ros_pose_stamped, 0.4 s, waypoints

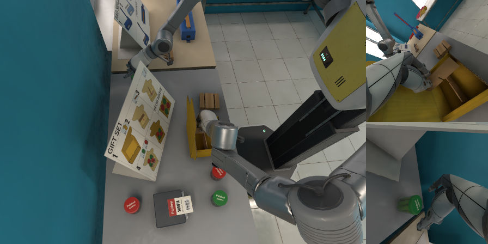R 822 -319 898, 36 -41 -84, 79 61 4, 67, tips 9 -5 134, 17 109 135, 7 47 81, -11 43 71. L 546 47 935, 25 -7 -97, 6 100 -5, 0, tips 17 -44 134, 26 -58 135, 6 -58 135, -11 -46 60. Base. Camera 708 416 1734, -10 -45 -89, -99 12 5
right_pose: {position: {x: 0.8219, y: -0.3186, z: 0.8983}, orientation: {x: 0.430, y: 0.857, z: -0.108, w: 0.263}}
right_gripper: {position: 0.0673}
right_thumb: {thumb_x: 0.0094, thumb_y: -0.0054, thumb_z: 0.1339}
right_index: {index_x: 0.0166, index_y: 0.1088, index_z: 0.1353}
right_middle: {middle_x: 0.0068, middle_y: 0.0472, middle_z: 0.0807}
right_ring: {ring_x: -0.0107, ring_y: 0.0434, ring_z: 0.0710}
left_pose: {position: {x: 0.5460, y: 0.0469, z: 0.9350}, orientation: {x: 0.028, y: 0.991, z: -0.030, w: 0.127}}
left_gripper: {position: 0.0000}
left_thumb: {thumb_x: 0.0174, thumb_y: -0.0436, thumb_z: 0.1339}
left_index: {index_x: 0.0257, index_y: -0.0583, index_z: 0.1354}
left_middle: {middle_x: 0.0064, middle_y: -0.0580, middle_z: 0.1347}
left_ring: {ring_x: -0.0110, ring_y: -0.0463, ring_z: 0.0601}
base: {forward: 0.0000, left: 0.0000, turn_left: 0.000}

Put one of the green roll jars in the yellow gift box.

right_pose: {position: {x: 0.8218, y: -0.3188, z: 0.8694}, orientation: {x: 0.429, y: 0.858, z: -0.107, w: 0.262}}
right_gripper: {position: 0.0438}
right_thumb: {thumb_x: 0.0125, thumb_y: 0.0114, thumb_z: 0.1342}
right_index: {index_x: 0.0166, index_y: 0.0924, index_z: 0.1357}
right_middle: {middle_x: 0.0066, middle_y: 0.0468, middle_z: 0.0811}
right_ring: {ring_x: -0.0107, ring_y: 0.0434, ring_z: 0.0711}
left_pose: {position: {x: 0.5460, y: 0.0484, z: 0.8993}, orientation: {x: 0.031, y: 0.991, z: -0.026, w: 0.129}}
left_thumb: {thumb_x: 0.0134, thumb_y: -0.0584, thumb_z: 0.1281}
left_index: {index_x: 0.0245, index_y: -0.0504, index_z: 0.1322}
left_middle: {middle_x: 0.0059, middle_y: -0.0527, middle_z: 0.1322}
left_ring: {ring_x: -0.0109, ring_y: -0.0464, ring_z: 0.0602}
base: {forward: 0.0001, left: -0.0002, turn_left: -0.001}
